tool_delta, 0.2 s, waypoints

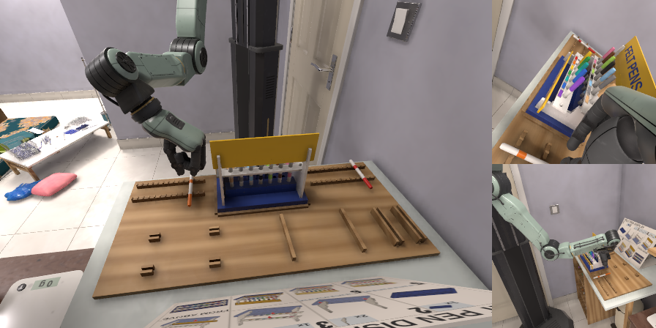R -154 374 452, -10 99 -5, 99 10 -3, 3, tips 19 40 148, 21 72 150, 8 53 90, -13 49 79. Base. Camera 489, -1 62 79, 100 1 0

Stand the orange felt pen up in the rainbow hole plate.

R472502546485514493501t499500500i500501500m500500500r499500500 B500500500
